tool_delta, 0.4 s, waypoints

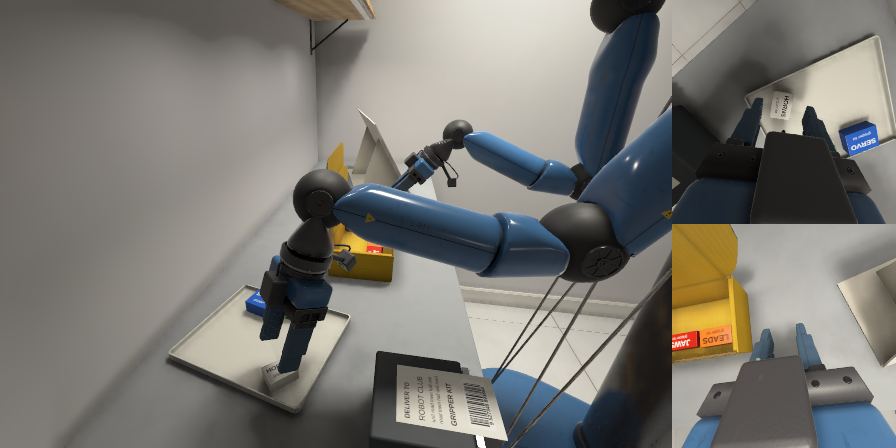R 170 324 886, -66 74 12, 18 0 98, 34. L -82 360 342, -29 94 -18, -54 0 84, 58. Base. Camera 423, 0 44 90, 100 0 0

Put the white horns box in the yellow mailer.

R500500500 L491500536500500499500 B500500500
